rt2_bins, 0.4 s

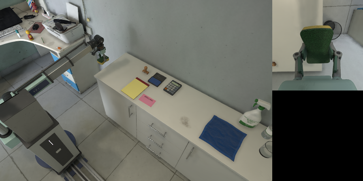R -49 -830 517, -1 0 -100, 100 0 -1, 55. Base. Camera -1182 -8 1648, 42 -49 -77, -77 -64 -1

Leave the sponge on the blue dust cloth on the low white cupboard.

0 128 128 128 128 128 128 117 46 128 128
